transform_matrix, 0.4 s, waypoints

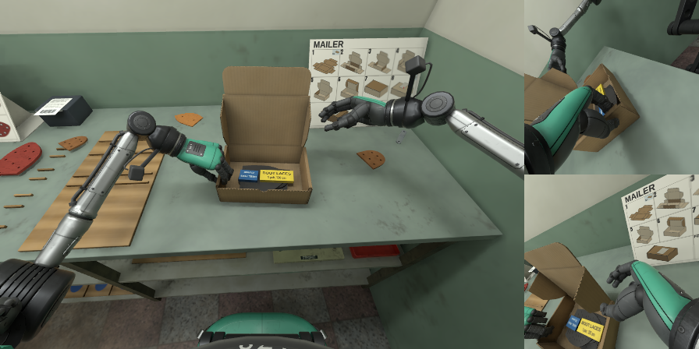R 578 -173 174, -4 86 -50, 99 -1 -10, 40, tips 15 19 125, 24 75 125, 6 74 125, -10 40 66, -21 39 59. L 472 118 59, 13 -19 -97, 14 97 -18, 3, tips 17 -40 123, 21 -59 125, 7 -58 124, -10 -43 56, -22 -42 51. Base. Head 0 43. Camera 128 0 487, 65 0 -76, 0 -100 0
right matrix: 0.092 0.995 -0.040 0.578 0.504 -0.012 0.864 -0.173 0.859 -0.100 -0.502 0.174; gripper: 0.040; thumb: 0.015 0.019 0.125; index: 0.024 0.075 0.125; middle: 0.006 0.074 0.125; ring: -0.010 0.040 0.066; little: -0.021 0.039 0.059
left matrix: -0.982 0.140 0.125 0.472 0.114 0.974 -0.193 0.118 -0.149 -0.176 -0.973 0.059; gripper: 0.003; thumb: 0.017 -0.040 0.123; index: 0.021 -0.059 0.125; middle: 0.007 -0.058 0.124; ring: -0.010 -0.043 0.056; little: -0.022 -0.042 0.051
base: 0.000 0.000 0.000
head: 0.000 0.758

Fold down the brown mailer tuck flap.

right matrix: 0.064 0.998 0.011 0.583 0.606 -0.048 0.794 -0.172 0.793 -0.044 -0.608 0.190; thumb: 0.015 0.018 0.124; index: 0.024 0.075 0.126; middle: 0.006 0.075 0.125; ring: -0.010 0.040 0.065
left matrix: -0.984 0.137 0.117 0.471 0.113 0.975 -0.190 0.118 -0.141 -0.174 -0.975 0.051; gripper: 0.001; thumb: 0.021 -0.075 0.105; index: 0.019 -0.034 0.113; middle: 0.005 -0.040 0.115; little: -0.021 -0.041 0.051
